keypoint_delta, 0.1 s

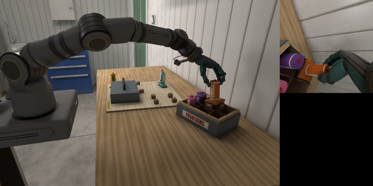R 280 216 606, 19 82 -54, 97 -8 22, 29, tips 12 17 104, 17 58 105, 3 58 106. Base. Camera 370, 0 39 92, 100 1 0

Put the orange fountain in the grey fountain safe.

R502502496511502509483505502t501505499i500498500m500497500 B500500500
